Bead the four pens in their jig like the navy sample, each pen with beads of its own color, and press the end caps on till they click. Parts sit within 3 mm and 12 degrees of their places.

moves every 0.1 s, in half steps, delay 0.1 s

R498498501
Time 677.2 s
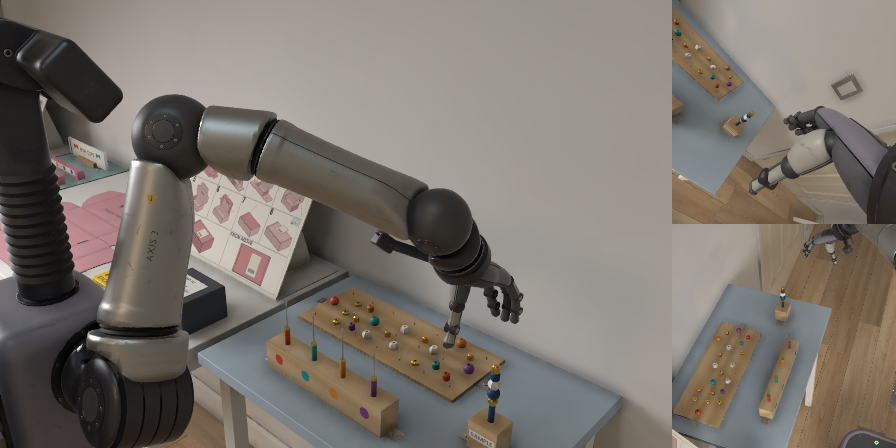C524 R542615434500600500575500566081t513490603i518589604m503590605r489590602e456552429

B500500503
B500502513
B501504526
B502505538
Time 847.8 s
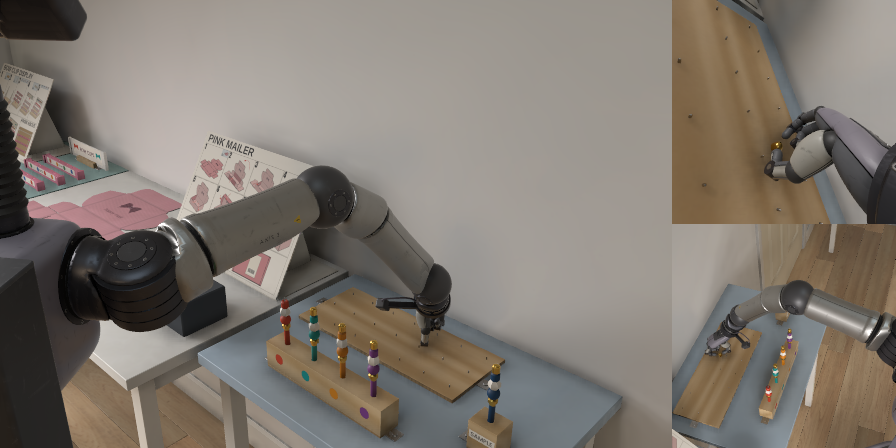C524 R541688532500600500523500597009t514523591i515554592m506537562r492534555e493592480

Ri501495500
Rt501503500i501495500
Rt501503500i501495500
Rt500504500i500495500
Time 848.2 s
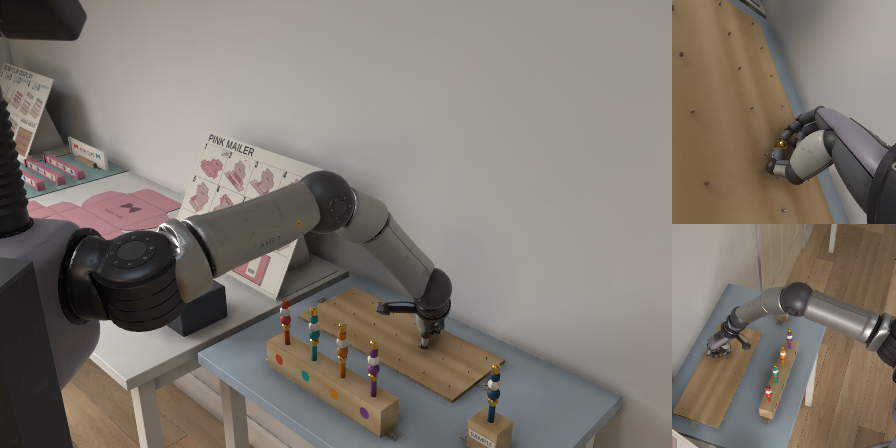C524 R541688532500600500523500597004t515526591i516548592m506537562r492534555e493592480

Rt500500499i500499499
Rm500500498r500500499
Rr500500498
R497488499t500503499i500498499m500500498
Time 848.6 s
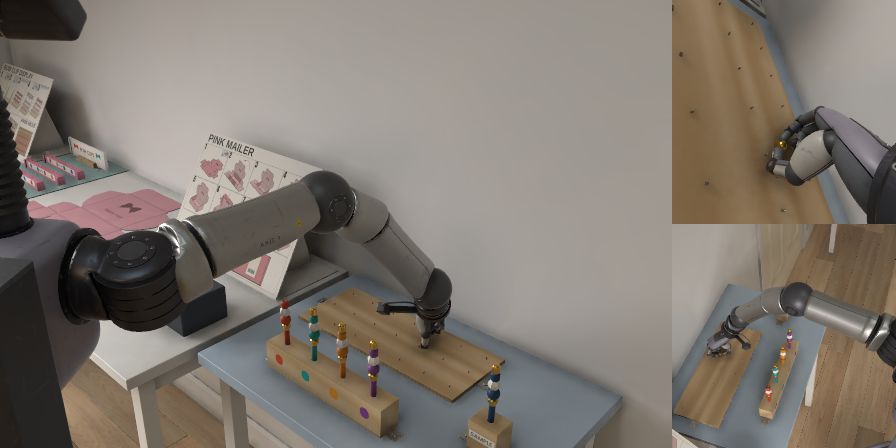C524 R541688532500600500523500597005t514525590i516548591m506537561r492534554e493592480

R496474497m500500498r500500498e503478492
R485456497
R471440492500502500500
R445430485500504500500
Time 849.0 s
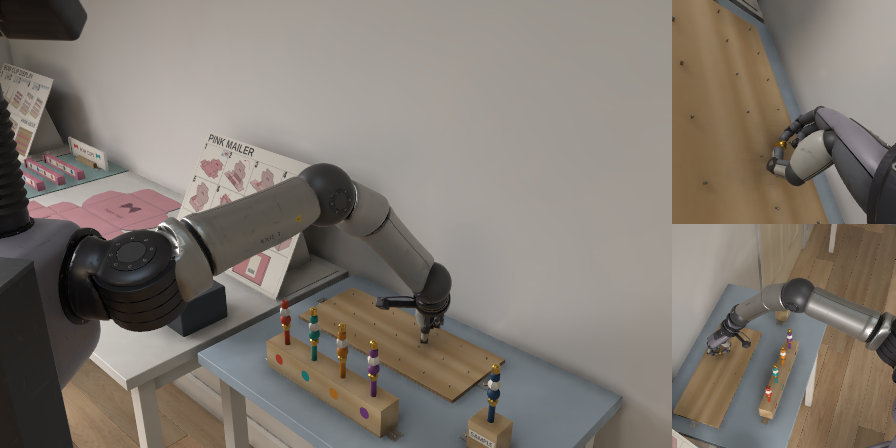C524 R540683531500600500523500597004t514526590i515548591m506537559r492534553e493586479

R422424479499506498500
R403424473499508498500e503394422
R396430468500508500500e530422373
R399442468499506503500e561480330
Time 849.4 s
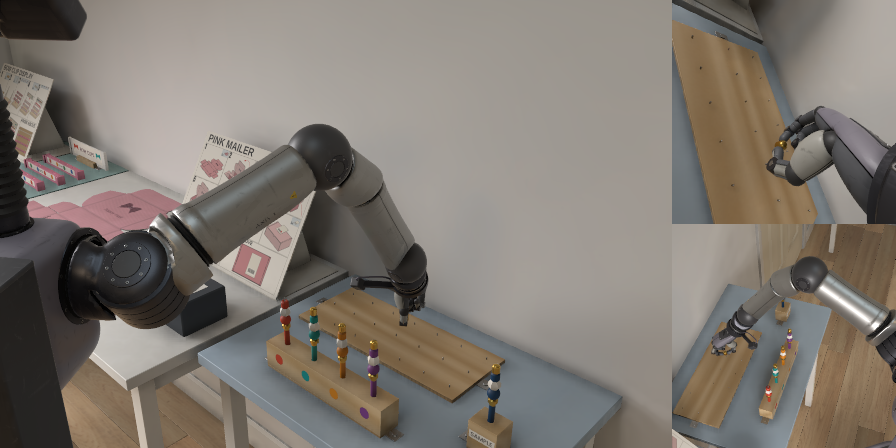C524 R527671528501600500528499596004t514526590i515548591m506537559r492534552e494570467

R407450476499504503500e561516337
R412454482498502501500e539520382
R409452484500504500500e508492428
R398448480499506498500e486462460
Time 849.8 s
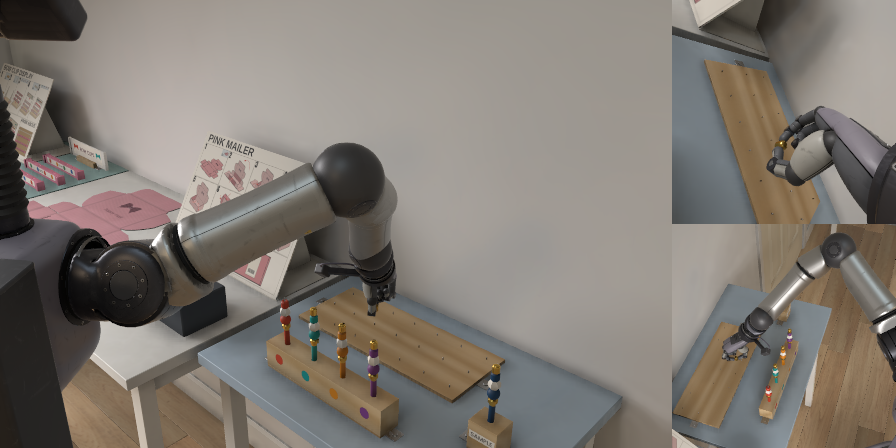C524 R513663524500600500530500595004t514526590i515548591m506537559r492534552e502571445

R391444475500508500500e470442477
R388442469500508500500e454424494
R385444469500508500500e437408512
R385448469500508500500e417396526
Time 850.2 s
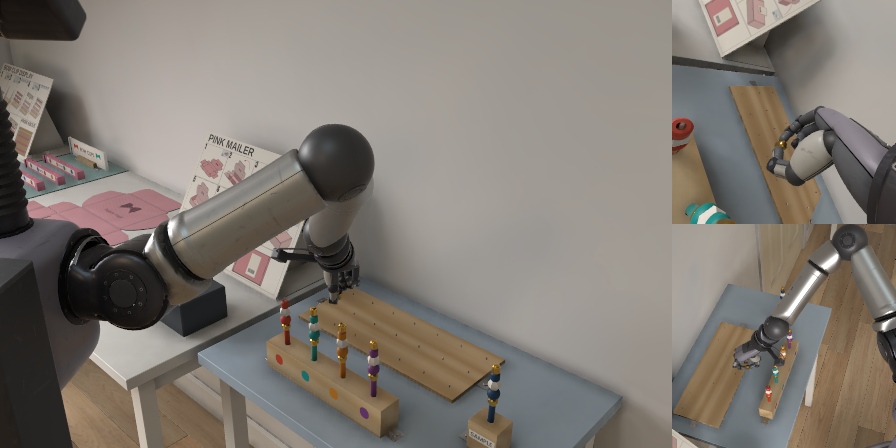C524 R495654519501600500534500594004t514526590i515548591m506537559r492534552e496560442

R392456472500508500500e412404534
R406466474e415420532
R429480480498504501500e439448522
R453490486e466472513
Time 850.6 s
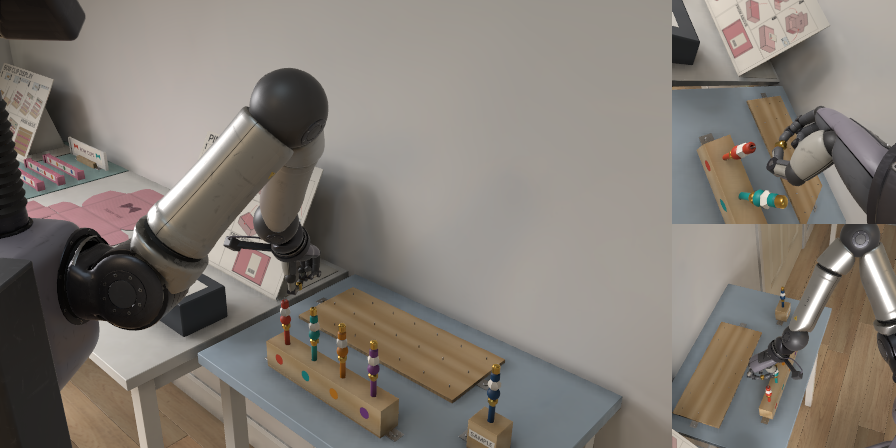C524 R479648515501600500537499593004t514526590i515548591m506537559r492534552e483547447

R474496493499502503500e485490505
hold
hold
hold
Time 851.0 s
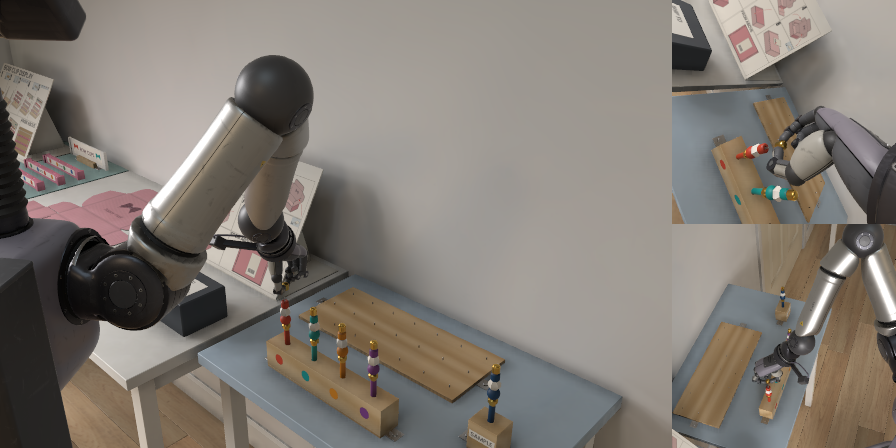C524 R476648514500600500538500592004t514526590i515548591m506537559r492534552e481545448

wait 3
R496512500
R494522501
R494524501
R496518502
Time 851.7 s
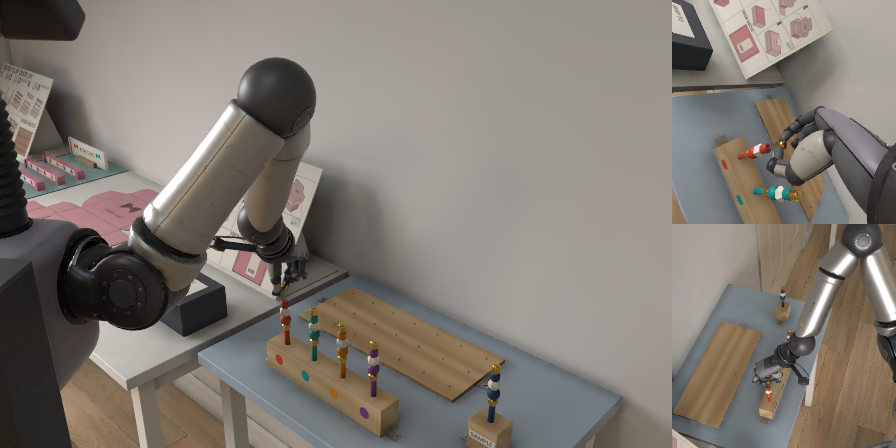C524 R476650514500600500538500592004t514526590i515548591m506537559r492534552e484548449

R498512501
R498510501
R498508501
R500508500
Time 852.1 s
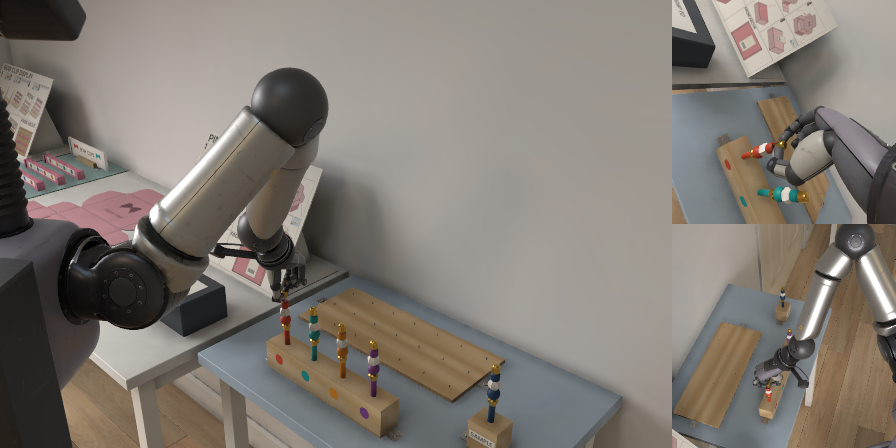C524 R476652514500600500538500592004t514526590i515548591m506537559r492534552e486550450

hold
hold
hold
hold
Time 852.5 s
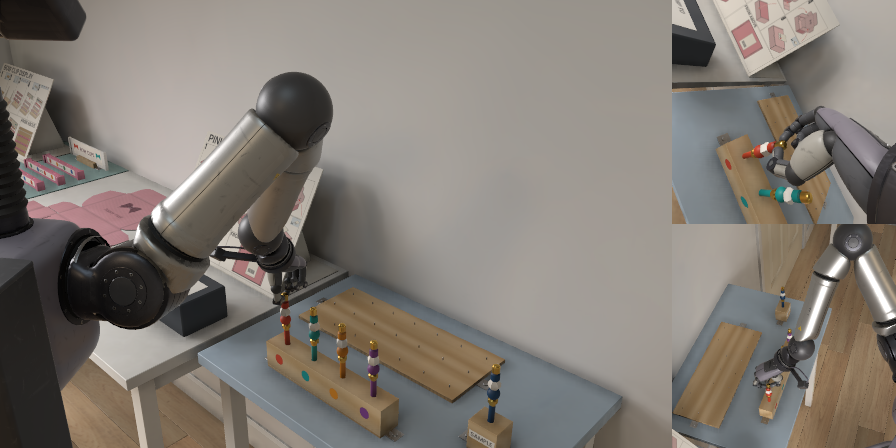C524 R476653514500600500538500592004t514526590i515548591m506537559r492534552e486551450

R498500501t500501500i500499500
Rt499500500i500499500
Rt500498500i500502500
R498496501t500497500i500503500
R497482499502498499500t500496500i499504499
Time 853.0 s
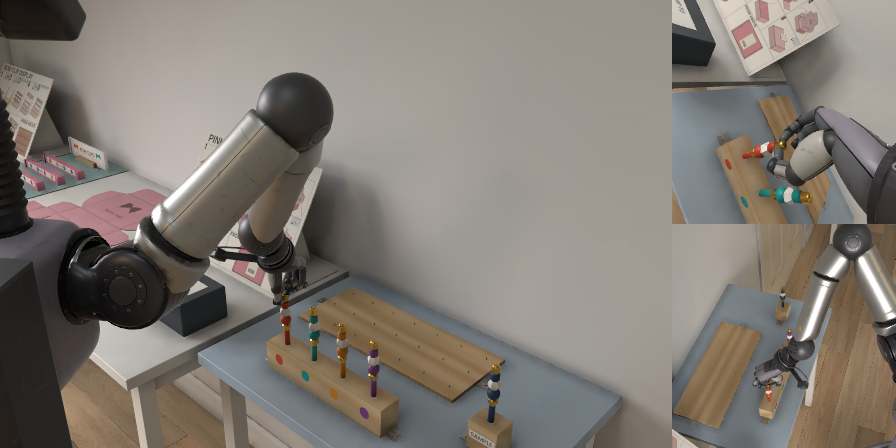C524 R476653514500600500538500592006t514525591i515549592m506537559r492534552e487551450

R498464501504496498500t500492501i499510500m500500501r500500501e467466483
R497456499508486498500t500496500i499509500m500500502r500500502e436444492
R498462496510480497500m500500503e425442502
Rr500500502e443460507
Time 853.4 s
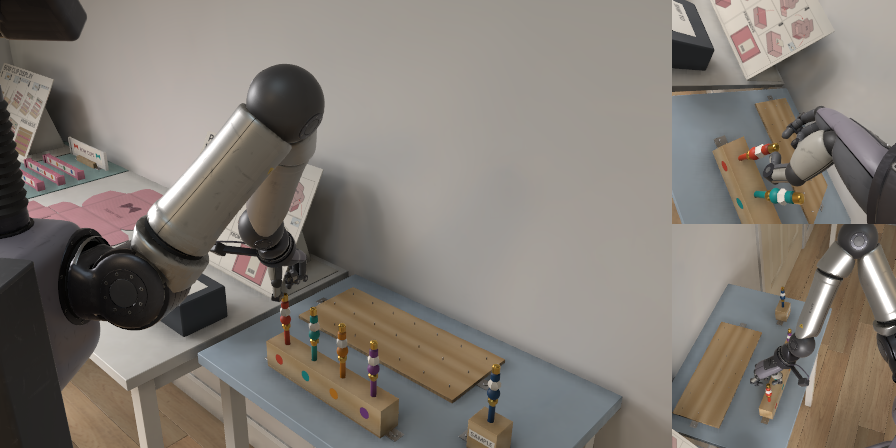C524 R476648515501600503534497594017t514518591i514558592m506537560r492534554e479544449

R498490496
hold
hold
hold
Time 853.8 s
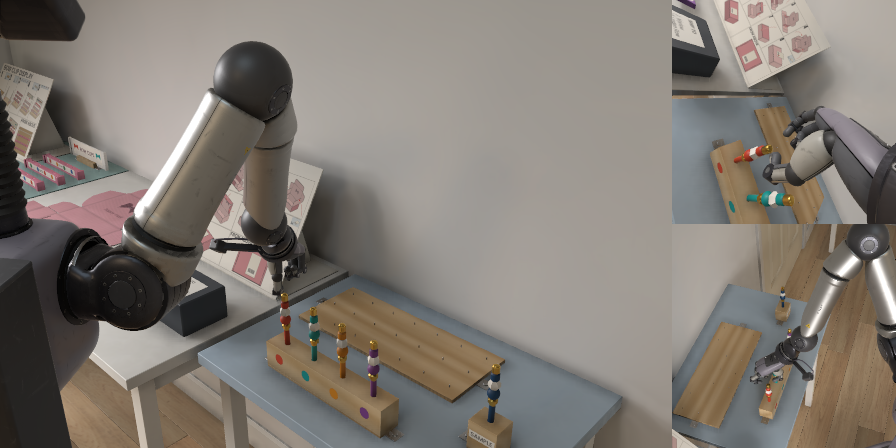C524 R476647514501600505529495596017t514519591i514559592m506537562r492534555e475541449

hold
R496498505489494501500
R497498508479488502500
R499496512475482504500
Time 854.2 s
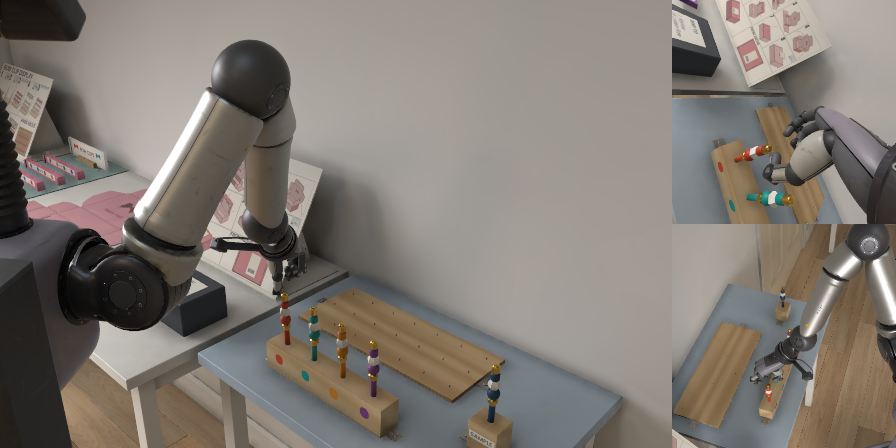C524 R476646514500600500527499596017t514519591i514559592m506537562r492534555e472540451

R498494510479478506500
R501492506487478509500
R503490501494476510500
R503490496499476512500
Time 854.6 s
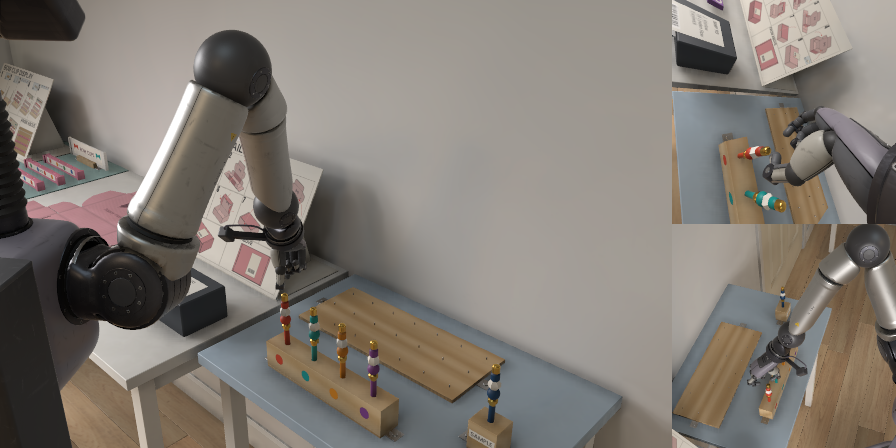C524 R476646515497600491515510598017t514519591i514559592m506537562r492534555e470539453

R500490496504478512500e535512471
R499492494506482508500e521506480
R498492496509486504500e504500491
R498494496511488504500e492496502
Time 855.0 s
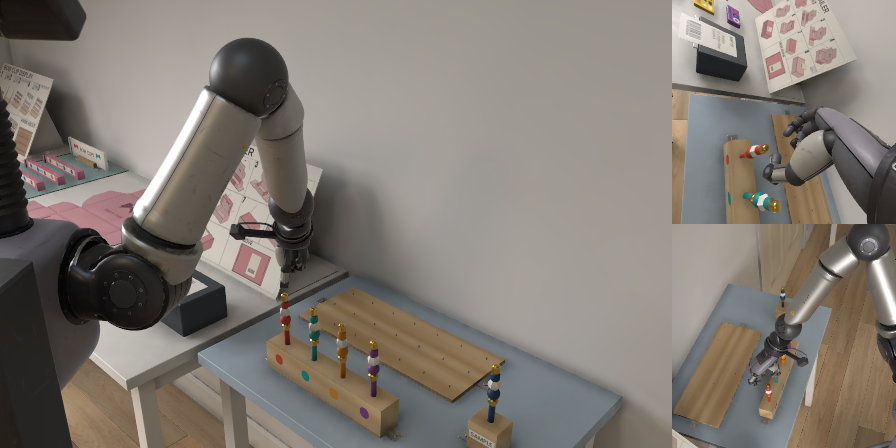C524 R476644514492599492503508600017t514519591i514559592m506537562r492534555e474541450

R499494498511488504500e487494505
R498496496516486501500e490496503
R498496496522486500500e495498498
R496496493528486497500e500498496
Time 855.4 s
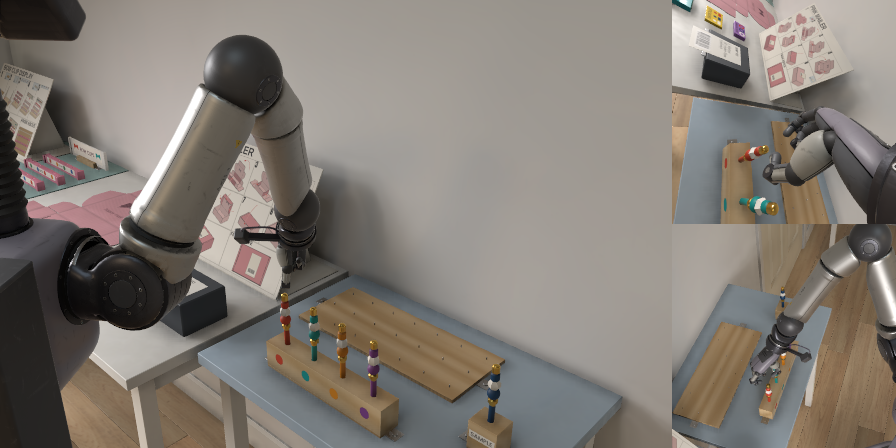C524 R476644514491600500496500600017t514519591i514559592m506537562r492534555e472540450

R498496492531486495500e496498502
R495498491536488491500e489496514
R495500491535492489500e485498528
R497500495528496488500
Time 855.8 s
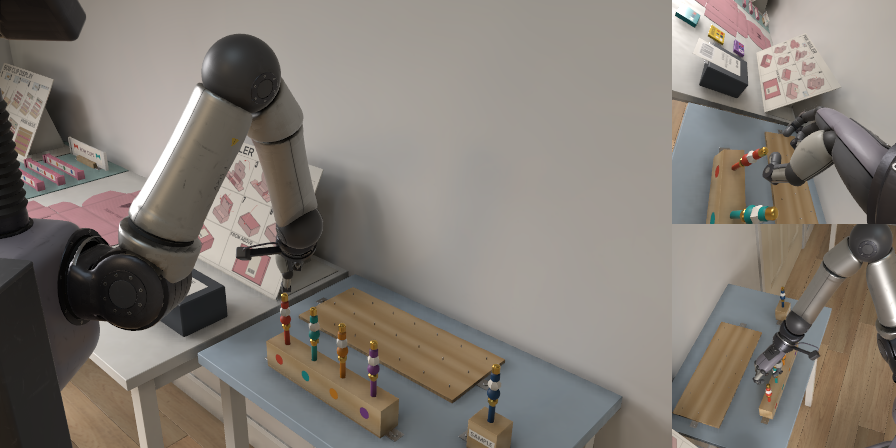C524 R476643513493598517488482598017t514519591i514559592m506537562r492534555e471539451

hold
hold
hold
hold
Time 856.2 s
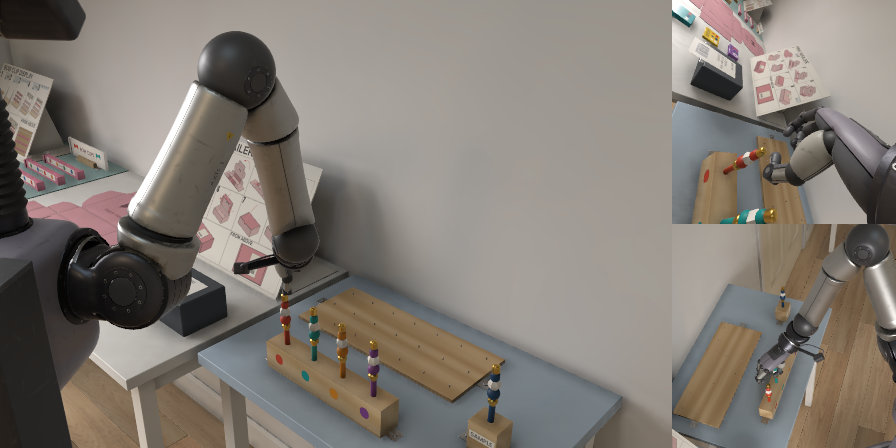C524 R476643513497597524487475596017t514519591i514559592m506537562r492534555e470539453

hold
Rt503502501i500503501m500500501
Rt522513502i499518506m499499513r500499506
Rt537529496i501540503m498524538r498507528
Rt538544484i504549493m498568537r495541545
Rt519550473i508540484m499585511r492578526
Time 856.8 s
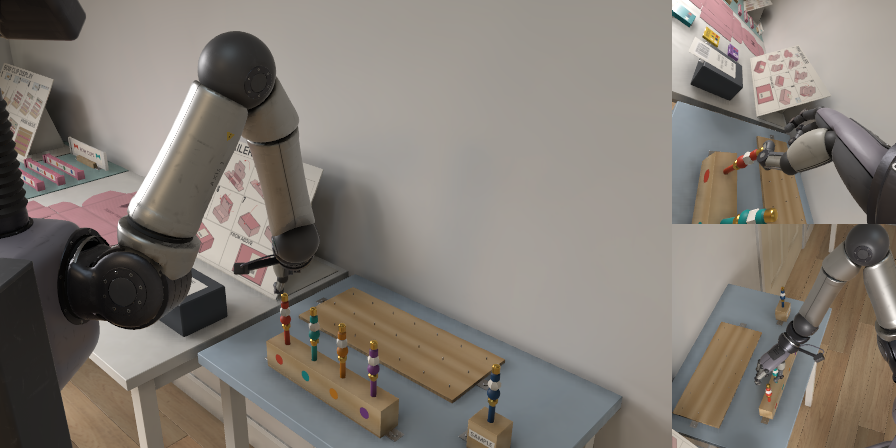C524 R476643513497597524487476596018t543536592i514589598m504546591r492535574e470539453

Rt496544473i507521487m500565488r495576501
Ri505509492r499545485
Rt491510494i502497503m500507495
Rt497497505i499466517m500481511r501495503
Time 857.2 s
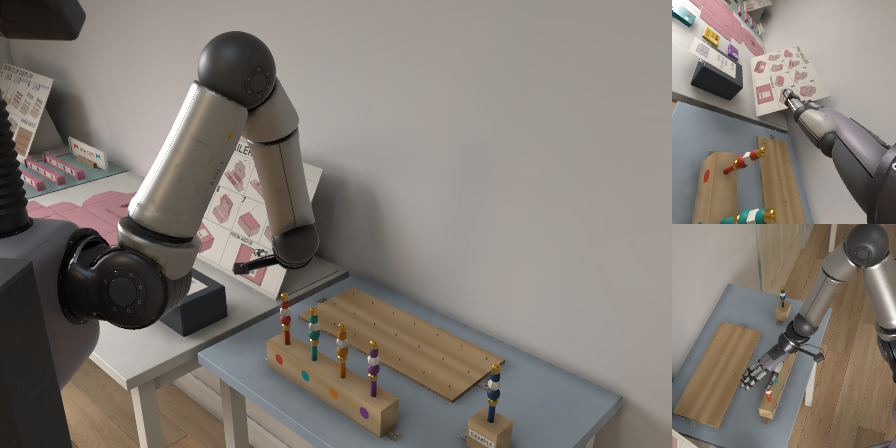C524 R476643513497597524487476596023t550586562i522619583m503624591r485615589e470539453

Rt499486514i496428505m501433510r503455514
Rt491477519i496425469m501413477r506421492
Rt483474517i498454457m501436454r506429459
Rt484483510i499487469m500475458r504462452
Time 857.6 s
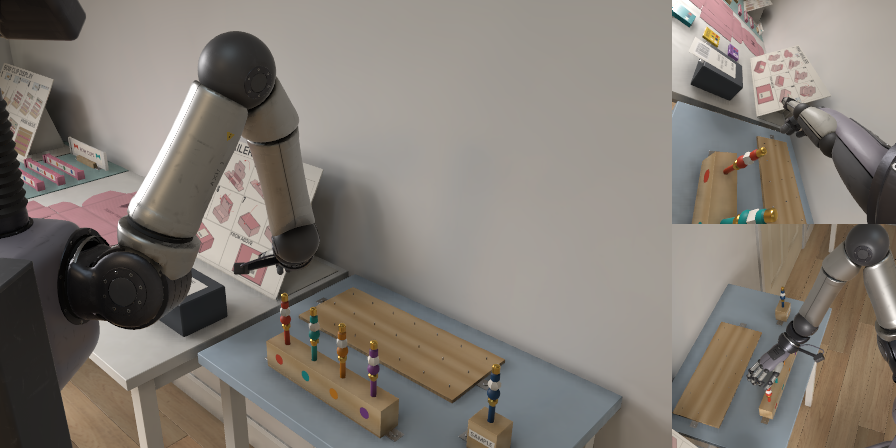C524 R476643513497597524487476596000t544570579i518539576m504543588r489551594e470539453

Rt489491504r501492471
Rt496497500i500500495m500500494
Rt498497501i500500496m500500495r500500495
R498518501m500501496r500501496e502508526
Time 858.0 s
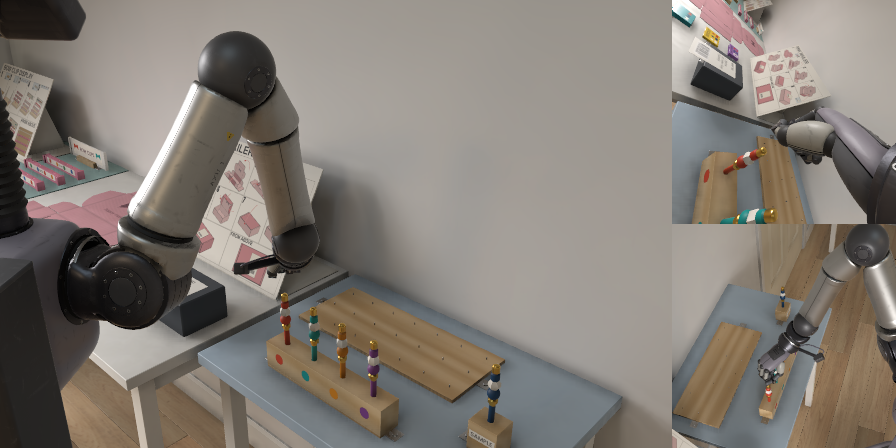C524 R476643513497597524487476596000t530557585i517535555m504533557r492530553e470539453

R500550500t499498501e509528567
R500570500e519542582
R500564500
R498546501
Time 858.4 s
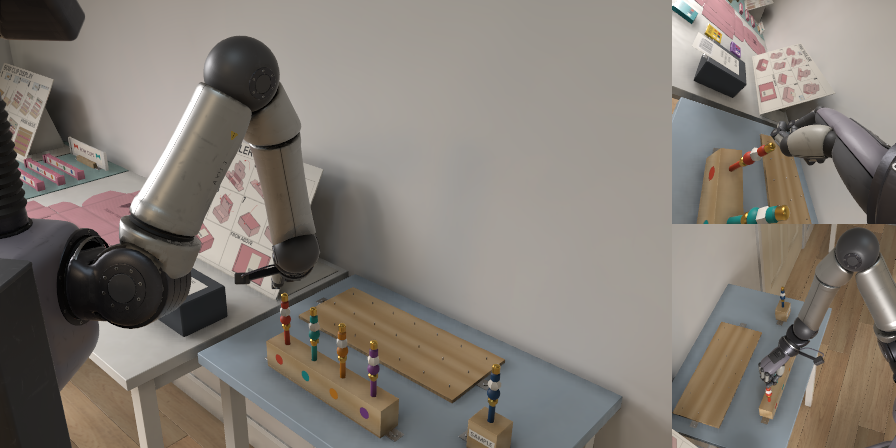C524 R476651513496597524487476596000t529555586i517535554m504534554r492531550e472545464

R497528499
R497520499
R497518499
R498520501
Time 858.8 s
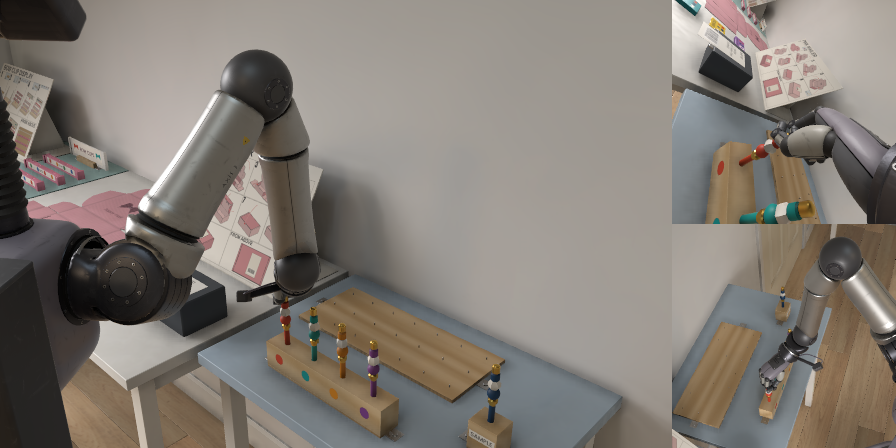C524 R476656513496597524487475596000t529555586i517535553m504534554r492531550e474548467

R500524500
R501526502
hold
R502514499496500500500m501499501
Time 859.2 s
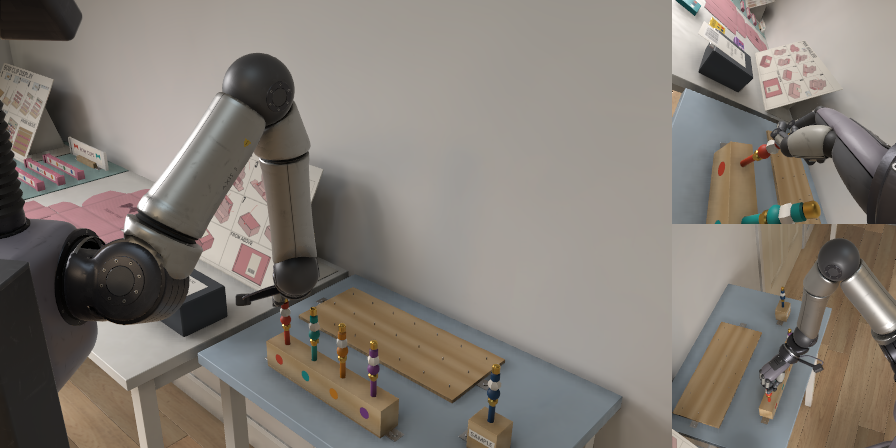C524 R476656513497597526487474596000t529555586i517536552m504534553r492531550e475549468

R501494497
R504470494i500499502
R510446488e458456465
R520438477e448454473
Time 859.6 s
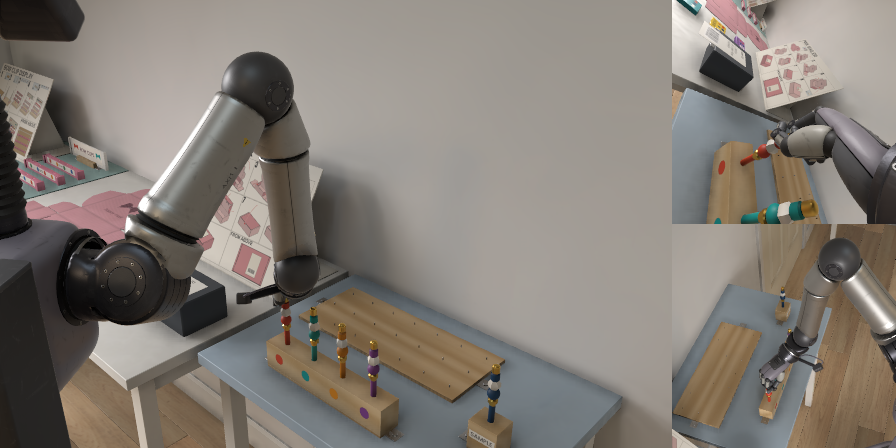C524 R476655513496597524487476596000t529555586i517535553m505533554r492531550e472545465

R528454463m499500500e456470493
R538476456i500501500e473490509
R546492454e489502522
R547508456e506514524
